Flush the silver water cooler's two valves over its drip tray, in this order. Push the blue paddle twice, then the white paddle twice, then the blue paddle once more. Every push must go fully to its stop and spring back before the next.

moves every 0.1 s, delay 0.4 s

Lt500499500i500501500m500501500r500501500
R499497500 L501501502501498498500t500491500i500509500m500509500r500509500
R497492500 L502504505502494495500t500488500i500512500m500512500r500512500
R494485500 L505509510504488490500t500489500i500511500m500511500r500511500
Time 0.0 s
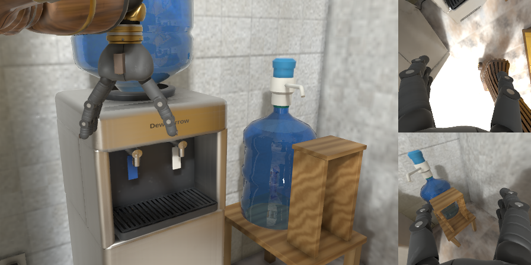C516 R658546471503527596599512494126t500425645i523574647m500574647r477574647e654555332 L471542399500600500600500497126t500576645i523426647m500426647r477426647e448494316

R492478500 L507514515505482485500t500491500i500511500m500511500r500511500
R490474500 L508516518506478482500t500493500i500511500m500511500r500511500
R489472500 L510517520507476481500t500494500i500511500m500511500r500511500
R489472500 L509517520507476481500t500494500i500511500m500511500r500511500
R490471500 L509516520507476480500t500493499i500511500m500511500r500511500
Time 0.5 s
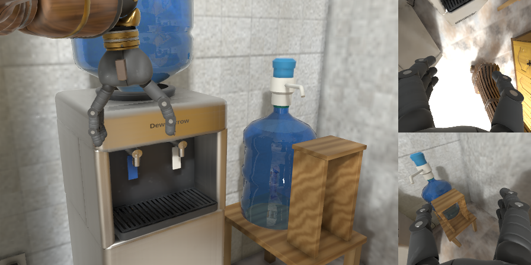C516 R655540471503527596599512494126t500425645i523574647m500574647r477574647e651555334 L473545403514599506598485514105t500563645i523440647m500440647r477440647e448493315

R490473500 L508515520507476480500t500492499i500511500m500511500r500511500
R490473500 L507516520507476480500t500491500i500511500m500511500r500511500
R491478500 L506515519507475480500t500490500i500512500m500512500r500512500
R494484500 L505514518507475480500t500490500i500512500m500512500r500512500
R497492500 L504513517508476480500t500490500i500505500m500505500r500505500
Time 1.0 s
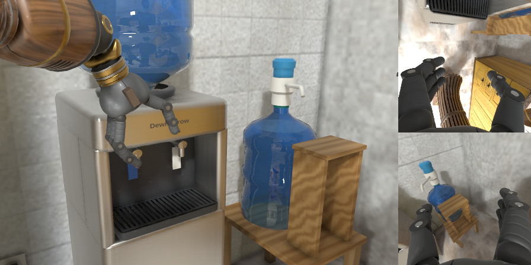C516 R649524471503527596599512494126t500425645i523574647m500574647r477574647e644552340 L479555416543584534565445553076t500552645i523459647m500459647r477459647e448493312

R499496500 L503512517509476480500t500491500i500506500m500506500r500506500
L502511516509475479500t500488500
L502510514509475479500t500488500
L501509513509475479500t500496499i500504499m500504499r500504499
L501508512509475479500t500485496i500509498m500509498r500509498
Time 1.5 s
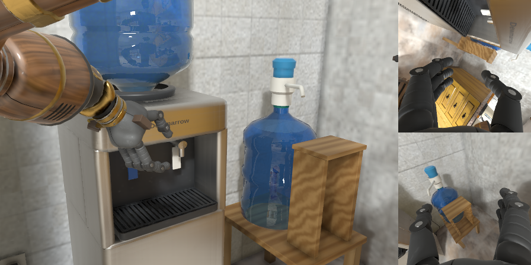C516 R646518471503527596599512494126t500425645i523574647m500574647r477574647e640549343 L481562426548561563516423562053t500540645i523470647m500470647r477470647e451503306

L501507510509474479500t500496499i500502499m500502499r500502499
L501506510509474479500t500487497i500504499m500504499r500504499
L500505509509474480500t500502501i500495501m500495501r500495501
L500504509509474480500
L500504509508474479500
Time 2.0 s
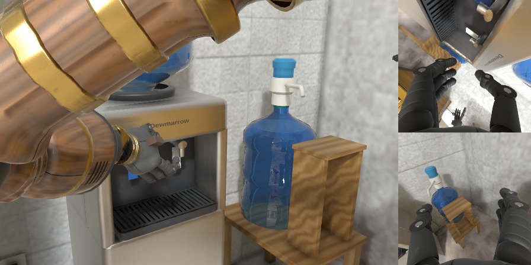C516 R646518471503527596599512494126t500425645i523574647m500574647r477574647e640549343 L481566433528531591456420541030t500526644i523478646m500478646r477478646e462523298

L500503509508474479500t500503501
L501502509508474479500
L501501509507474479500
L501501509506474479500
L501500509505473479500
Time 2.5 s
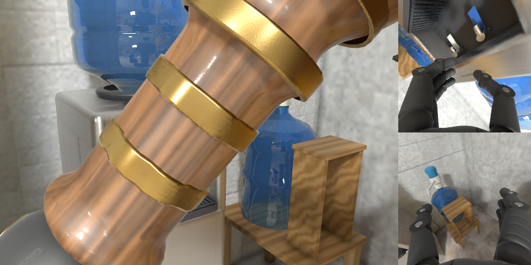C516 R646518471503527596599512494126t500425645i523574647m500574647r477574647e640549343 L480569439488512599417444496036t500527644i523474647m500474647r477474647e484545297

L501499508505474479500
L502499508504475480500
L502499507503479483500
L501499505502485488500
L500499502501492493500
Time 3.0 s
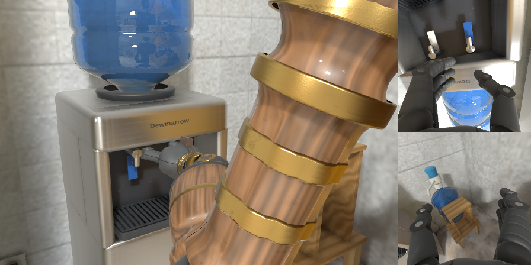C516 R646518471503527596599512494126t500425645i523574647m500574647r477574647e640549343 L480569444443516580418486444037t500528645i523474647m500474647r477474647e509557309

hold
R500499499 L500499499500499500500
hold
hold
R500502500 L500502500
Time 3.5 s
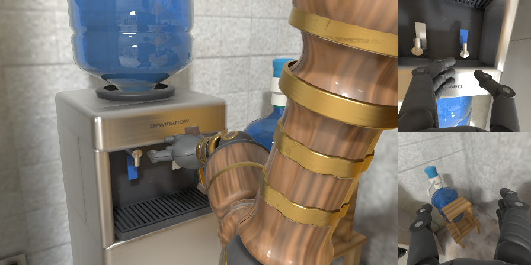C516 R646518471503527596599512494126t500425645i523574647m500574647r477574647e640549343 L480569445431524569429500429037t500528645i523474647m500474647r477474647e518558320

R500508500e500508500 L499508500e499508500
R500516499e500517500 L499515500e499517500
R500522500e500522499 L500522500e500521500
R500524501e500521498 L500524500e501521500
R500523500e500521498 L500523500e500520500
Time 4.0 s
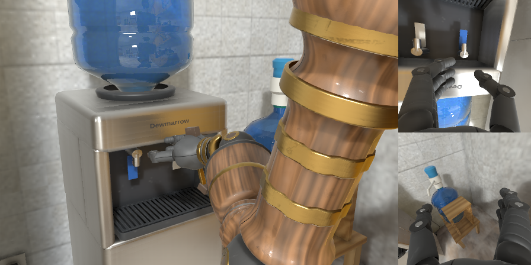C516 R646519471503527596599512494126t500425645i523574647m500574647r477574647e640551343 L480571445431524568430500429037t500528645i523474647m500474647r477474647e519559320

R500520499e500520500 L500520500e500520500
R500519499e500520500 L500519499e500520500
R500519500e500520500 L500519500e500520499
R500519500e500520500 L500519500e500520500
R500518500e500520501 L500518500e500520500
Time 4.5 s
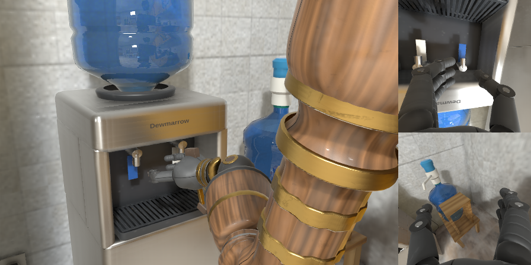C516 R646532471503527596599512494126t500425645i523574647m500574647r477574647e641563343 L480583445431524568430500429037t500528645i523474647m500474647r477474647e519571320

R500514500e500519503 L500514499e499520500
R500506499e500511503 L500506500e499513500
L500501500
hold
hold
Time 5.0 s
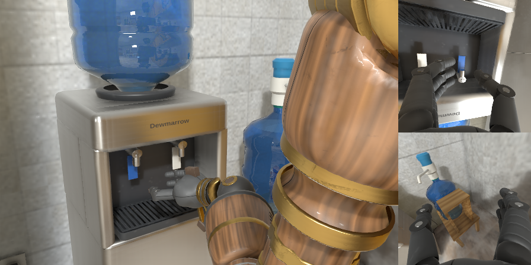C516 R646543471503527596599512494126t500425645i523574647m500574647r477574647e641574343 L480594445431524568430500429037t500528645i523474647m500474647r477474647e519582320

R500501500
Lt500498500i500502500m500502500r500502500
L497502504t500495500i500505500m500505500r500505500
L492504508
L487506514t500495500i500505500m500505500r500505500
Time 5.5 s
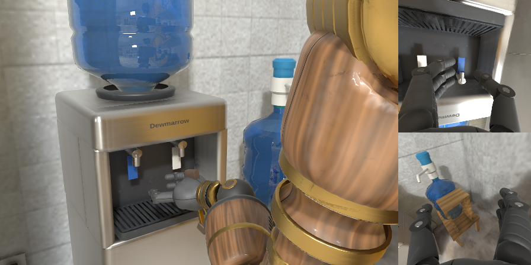C516 R646543471503527596599512494126t500425645i523574647m500574647r477574647e640574343 L480594445431524568430500429037t500528645i523474647m500474647r477474647e519583320

L483509518t500495500i500505500m500505500r500505500
L479509521t500498500i500501500m500501500r500501500
L476508522t500493498i500503499m500503499r500503499
L474506523t500499500i500502500m500502500r500502500
L473504522t500493498i500504499m500504499r500504499
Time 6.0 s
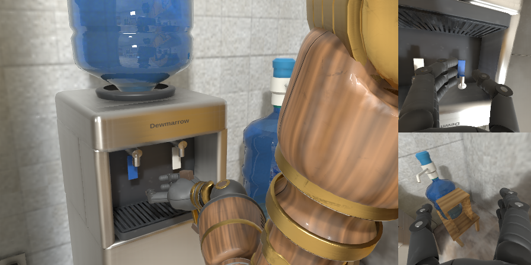C516 R646543471503527596599512494126t500425645i523574647m500574647r477574647e640574343 L475597451431524568430500429025t500522645i523480647m500480647r477480647e516581326

L475502519t500485494i500508497m500508497r500508497
L478500516t500499500i500501500m500501500r500501500
L484499513t500505502i500498501m500498501r500498501
L490499510r500496502
L495500506t500505502i500498501m500498501
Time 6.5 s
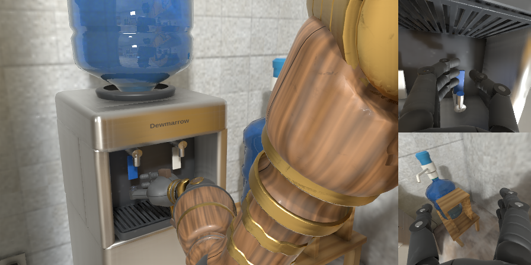C516 R646543471503527596599512494126t500425645i523574647m500574647r477574647e640574343 L459600464431524568430500429008t500511642i523486645m500486645r477486645e509575339

Lr500497502
Lr500496502
hold
hold
L496499506r500496501
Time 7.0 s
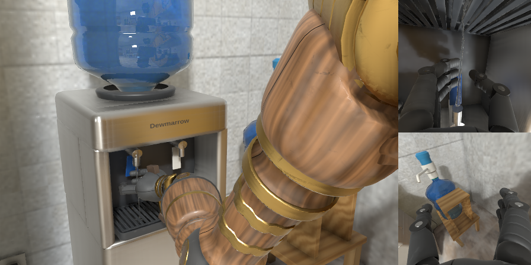C516 R646543471503527596599512494126t500425645i523574647m500574647r477574647e640574343 L455600468431524568430500429018t500518645i523483646m500483646r477485646e508572345

L492498510
L494498507r500495502
Lr500493504
L494497504r500492504
Lr500491505
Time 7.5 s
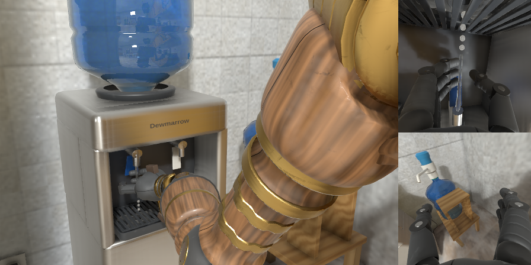C516 R647543471503527596599512494126t500425645i523574647m500574647r477574647e640574343 L455600470431524568429500429018t500518645i523483646m500483646r477486644e508571346

L495497503r500490505
L499498499r500489505
L504498493r500489505
L512499487r500489504
L518499483
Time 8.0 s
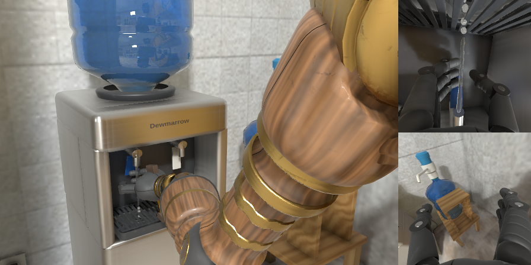C516 R647543471503527596599512494126t500425645i523574647m500574647r477574647e640574343 L455600469431524569429500429018t500518645i523483646m500483646r477485645e508571346

L516499486r500496501
L510500492r500499500
L503500498r500505498
L497500502r500507497
L491500506
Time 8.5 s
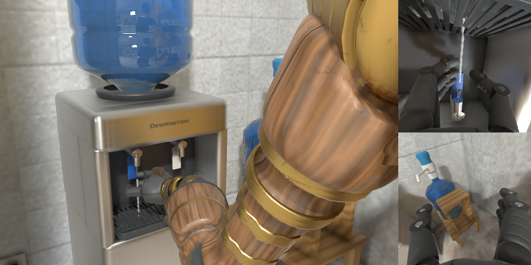C516 R647543471503527596599512494126t500425645i523574647m500574647r477574647e640574343 L461600463431524568430500429018t500518645i523483646m500483646r477475650e509575339

L487499510r500504499
L487499512
L488500512
L491499510
L494498508
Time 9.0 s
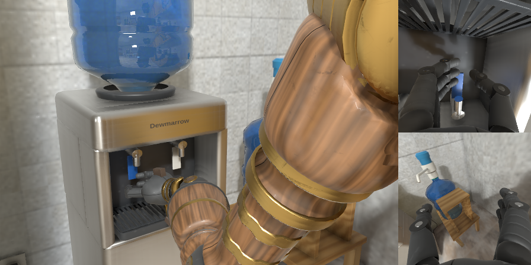C516 R646543471503527596599512494126t500425645i523574647m500574647r477574647e640574343 L458600466431524568430500429018t500518645i523483646m500483646r477482647e508574341

L496499504
L497498502
L501498498r500496502
L505499492
L512499487r500496501
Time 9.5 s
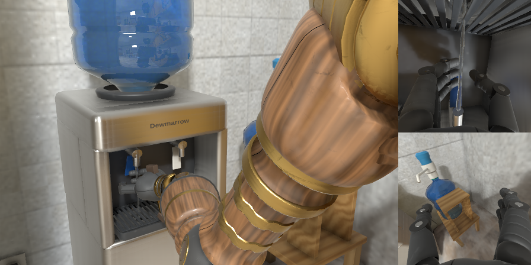C516 R647543471503527596599512494126t500425645i523574647m500574647r477574647e640574343 L455600469431524568429500429018t500518645i523483646m500483646r477486645e508571346

L518499485r500496501
L523499490
L525500498
L530501506r500501500
L534500512
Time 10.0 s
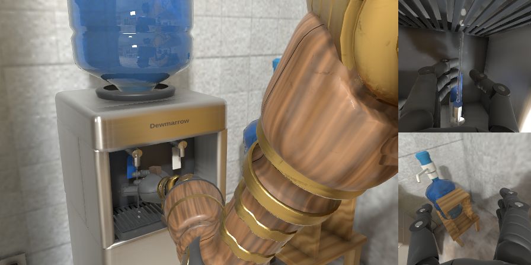C516 R646543471503527596599512494126t500425645i523574647m500574647r477574647e640574343 L461600464431524568430500429018t500518645i523483646m500483646r477482647e509575340

L534499516
L532499519r500501500
L531499522
L528500524
L521500524
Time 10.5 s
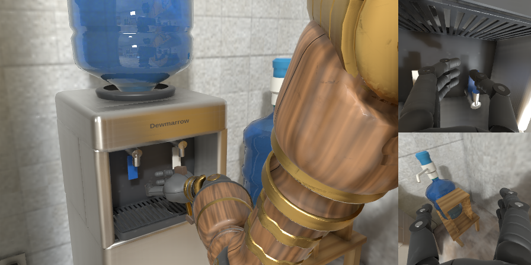C516 R646543471503527596599512494126t500425645i523574647m500574647r477574647e640574343 L476600468431524568430500429018t500518645i523483646m500483646r477482647e521576343

L513499522
L499499517
L489500513
L485500513
L487500513
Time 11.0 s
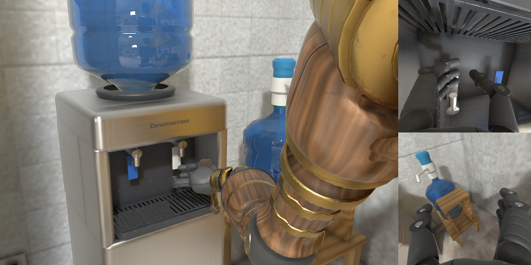C516 R646543471503527596599512494126t500425645i523574647m500574647r477574647e640574343 L489600481431524568430500429018t500518645i523483646m500483646r477482647e531569357

L490499511
L493498508
L494497505r500498501
Lr500496502
Lr500495503
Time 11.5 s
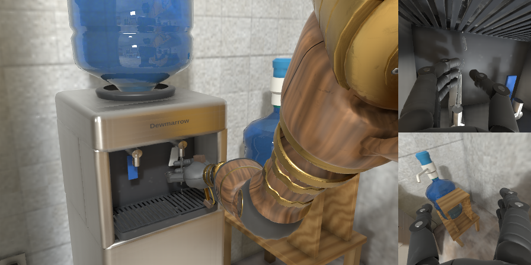C516 R647543471503527596599512494126t500425645i523574647m500574647r477574647e640574343 L484600488431524568430500429018t500518645i523483646m500483646r477486645e528561366

Lr500494503
L495496502r500493504
L499497497r500492504
L504497492
L513498487r500493503
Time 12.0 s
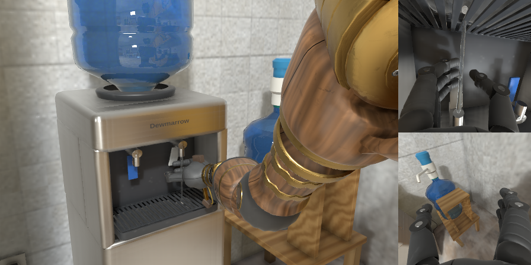C516 R647543471503527596599512494126t500425645i523574647m500574647r477574647e640574343 L484601489431524569429500429018t500518645i523483646m500483646r477486644e528560367

L519499483
L516500485
L510500491r500501500
L502500498r500504498
L496500503
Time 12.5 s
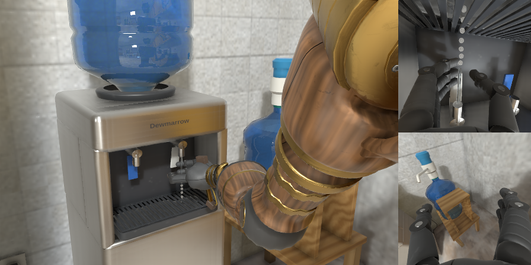C516 R646543471503527596599512494126t500425645i523574647m500574647r477574647e640574343 L488600483431524568430500429018t500518645i523483646m500483646r477479648e530567360

L491499507
L487499510
L486499513r500501500
L487500513
L490499511
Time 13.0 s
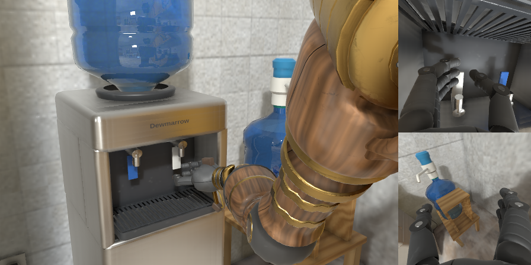C516 R646543471503527596599512494126t500425645i523574647m500574647r477574647e640574343 L489600483431524568430500429018t500518645i523483646m500483646r477482647e530567359

L493498508
L495497505
L496497502r500496502
L499497497r500495503
L504498492r500495503
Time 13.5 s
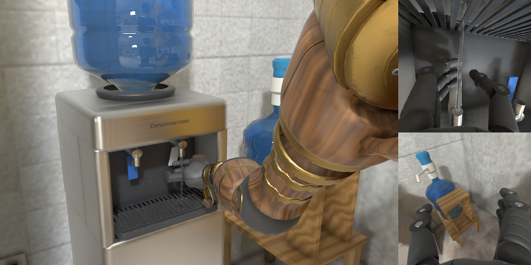C516 R647543471503527596599512494126t500425645i523574647m500574647r477574647e640574343 L484600488431524568429500429018t500518645i523483646m500483646r477486645e528561367

L513499487r500496502
L517499482r500497501
L508499479
L495500477r500499500
L482500475r500501499
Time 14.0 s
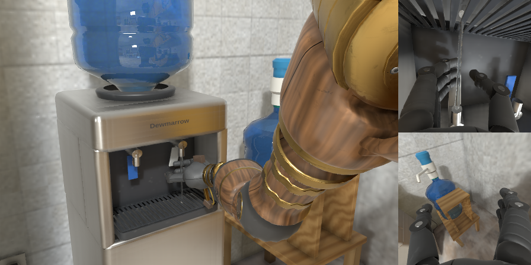C516 R646543471503527596599512494126t500425645i523574647m500574647r477574647e640574343 L486600485431524568430500429018t500518645i523483646m500483646r477483647e529565362

L475500474r500502499
L472499476
L470499478
L468500481
L467500484
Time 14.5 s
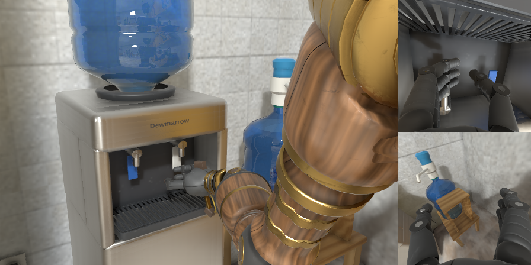C516 R646543471503527596599512494126t500425645i523574647m500574647r477574647e640574343 L482600472431524568430500429018t500518645i523483646m500483646r477482647e525574347

L470499491
L475499497
L480500504
L484500509
L486499512
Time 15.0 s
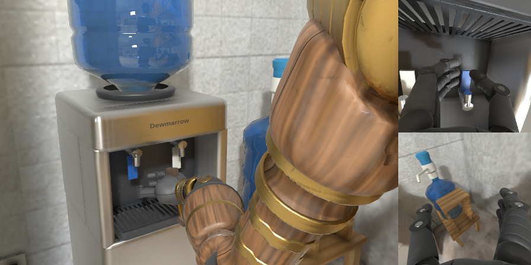C516 R646543471503527596599512494126t500425645i523574647m500574647r477574647e640574343 L463600463431524568430500429018t500518645i523483646m500483646r477482647e512576338

L488499513
L491499511
L494499508
L496499504
Lr500497502
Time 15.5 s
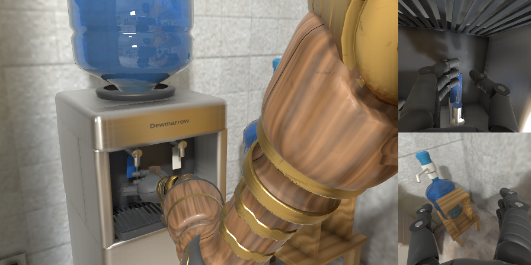C516 R646543471503527596599512494126t500425645i523574647m500574647r477574647e640574343 L456600468431524568430500429018t500518645i523483646m500483646r477483646e508572344

Lr500496503
Lr500495503
hold
L500498499r500494503
L505498493r500493504
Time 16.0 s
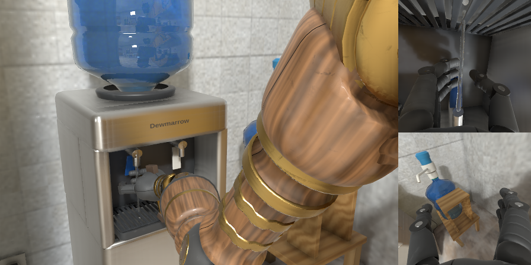C516 R647543471503527596599512494126t500425645i523574647m500574647r477574647e640574343 L455600469431524569429500429018t500518645i523483646m500483646r477486645e508571346

L513499486
L521499481r500495502
L525499478
L525499475r500499500
L524498473r500503498
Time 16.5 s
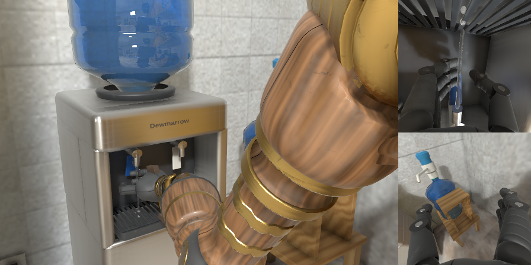C516 R646543471503527596599512494126t500425645i523574647m500574647r477574647e640574343 L458600465431524568430500429018t500518645i523483646m500483646r477481648e508573342

L523497472
L523495473
L524494473
L520494477r500501500
L515495483
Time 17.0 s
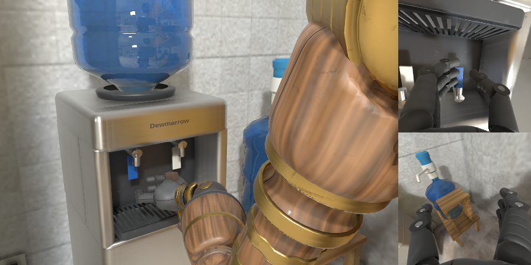C516 R646543471503527596599512494126t500425645i523574647m500574647r477574647e640574343 L471599452431524568430500429018t500518645i523483646m500483646r477481647e513580327

L508497491
L503499497
hold
hold
hold
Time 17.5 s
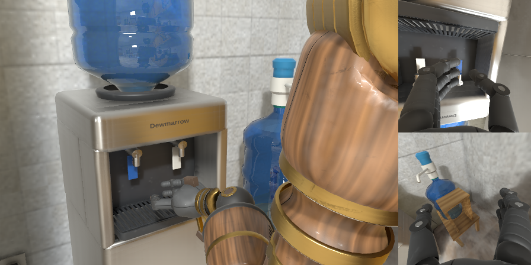C516 R646543471503527596599512494126t500425645i523574647m500574647r477574647e640574343 L480596441431524568430500429018t500518645i523483646m500483646r477483647e518584316

Lt500506500i500494500m500494500r500494500
Lt500515500i500486500m500486500r500486500
Lt500522500i500478500m500478500r500478500
Lt500527500i500474500m500474500r500474500
Lt500529500i500472500m500472500r500472500
